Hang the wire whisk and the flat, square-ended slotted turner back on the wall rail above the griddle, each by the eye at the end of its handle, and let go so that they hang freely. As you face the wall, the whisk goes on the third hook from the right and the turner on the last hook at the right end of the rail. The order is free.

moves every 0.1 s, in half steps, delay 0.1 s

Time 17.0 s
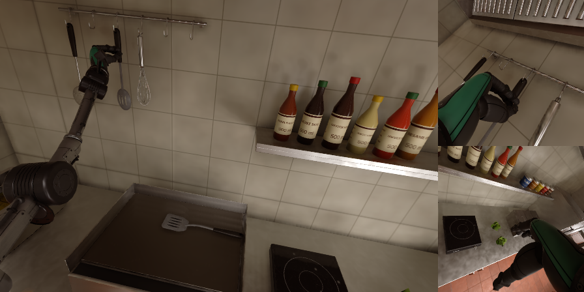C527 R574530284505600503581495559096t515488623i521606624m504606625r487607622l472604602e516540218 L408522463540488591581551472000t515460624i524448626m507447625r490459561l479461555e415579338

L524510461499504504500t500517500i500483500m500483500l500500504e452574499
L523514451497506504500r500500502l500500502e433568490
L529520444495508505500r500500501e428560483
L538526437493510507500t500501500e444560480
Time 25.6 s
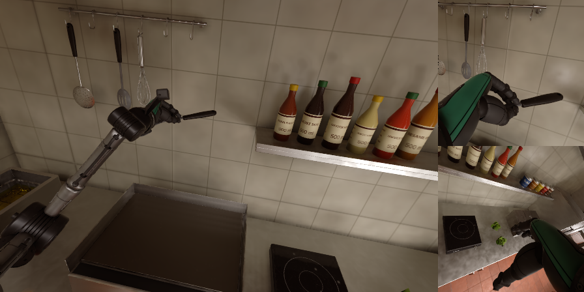C527 R574530284505600503581495559096t515488623i521606624m504606625r487607622l472604602e516540218 L472558410556553564548541423000t515462624i524449625m507446625r490458556l478458551e406609336

L460382526509480495500
L459382528509480495500
L459384530509480493500e550422503
L460384535509480493500e549414497
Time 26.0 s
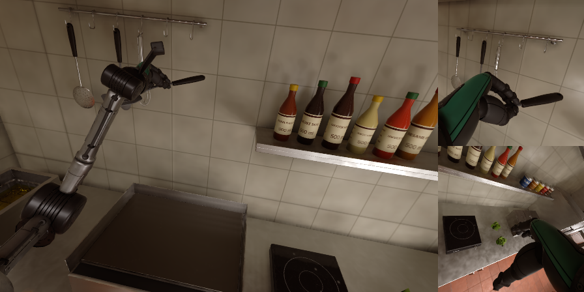C527 R574530284505600503581495559096t515488623i521606624m504606625r487607622l472604602e516540218 L462533416547548574561543433000t515462624i524449625m507446625r490458556l478458551e418595339

L462388539509482495500e548408489
L472402540507486495500
L480420539507488497500
L490444537
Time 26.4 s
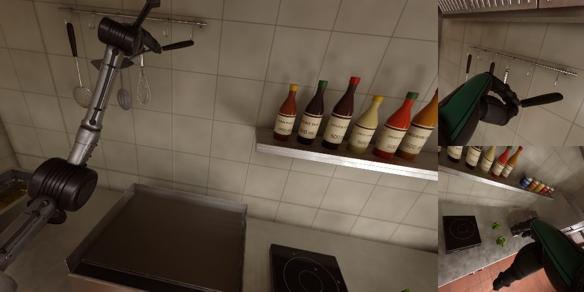C527 R574530284505600503581495559096t515488623i521606624m504606625r487607622l472604602e516540218 L454510424539544581570543443000t515462624i524449625m507446625r490458556l478458551e429575337

L497462532
L499482520
L501494506
L502500502502500498500
